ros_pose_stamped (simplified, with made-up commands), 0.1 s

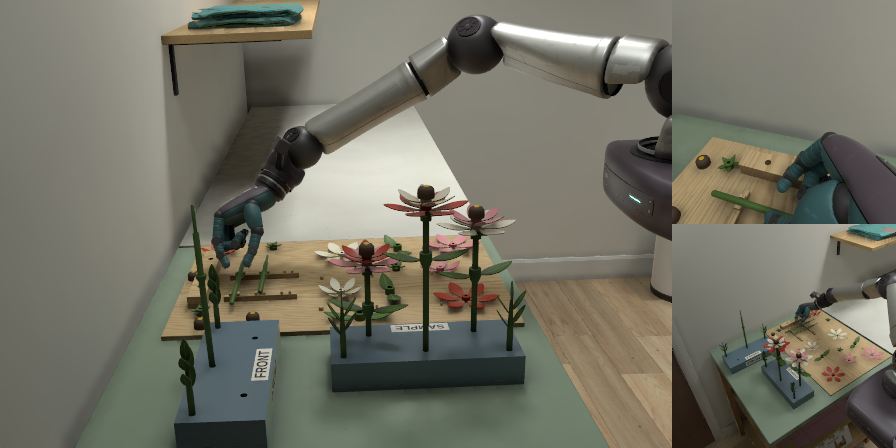R 745 -102 58, 0 60 -80, 100 -1 0, 9, tips 15 30 124, 15 64 125, 6 43 74, -10 40 66, -21 39 60. Base. Camera 572 1075 532, 0 -94 -33, -100 1 -4
pose: {position: {x: 0.7449, y: -0.1017, z: 0.0584}, orientation: {x: -0.673, y: -0.668, z: -0.224, w: 0.224}}
gripper: {position: 0.0094}
thumb: {thumb_x: 0.0154, thumb_y: 0.0295, thumb_z: 0.1242}
index: {index_x: 0.0154, index_y: 0.0644, index_z: 0.1254}
middle: {middle_x: 0.0064, middle_y: 0.0434, middle_z: 0.0741}
ring: {ring_x: -0.0096, ring_y: 0.0400, ring_z: 0.0660}
little: {little_x: -0.0212, little_y: 0.0389, little_z: 0.0596}
base: {forward: 0.0000, left: 0.0000, turn_left: 0.000}

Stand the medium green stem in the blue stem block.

pose: {position: {x: 0.7445, y: -0.1001, z: 0.0584}, orientation: {x: -0.673, y: -0.668, z: -0.224, w: 0.224}}
gripper: {position: 0.0090}
thumb: {thumb_x: 0.0156, thumb_y: 0.0297, thumb_z: 0.1242}
index: {index_x: 0.0145, index_y: 0.0648, index_z: 0.1253}
middle: {middle_x: 0.0063, middle_y: 0.0428, middle_z: 0.0734}
ring: {ring_x: -0.0097, ring_y: 0.0404, ring_z: 0.0654}
little: {little_x: -0.0209, little_y: 0.0388, little_z: 0.0597}
